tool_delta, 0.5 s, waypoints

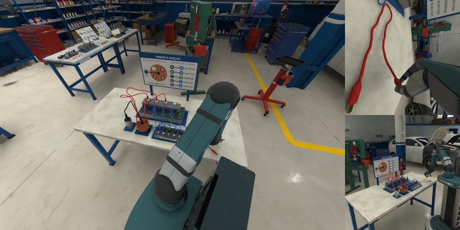R 345 757 495, 61 79 -3, 5 0 100, 3, tips 15 35 124, 16 60 125, 7 45 63. Base. Head -57 46. Camera 1627, 0 71 70, 100 0 0

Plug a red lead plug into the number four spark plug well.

R489606517494500492498t502518493i503483493m500500500
